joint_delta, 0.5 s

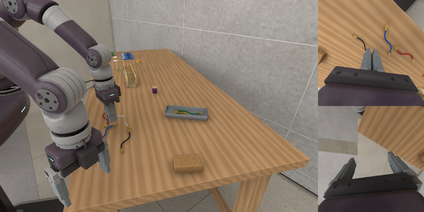R joints 18 13 34 86 0 48 28, 441 -311 128, 0 0 -100, 71 70 0, 94. L joints -26 28 26 76 0 47 53, 480 -16 108, 5 -2 -100, -45 89 -4, 8. Torso joints 628. Camera 555 -620 480, 14 86 -49, 99 -17 -1

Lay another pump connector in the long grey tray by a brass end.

L569505468454501492239497
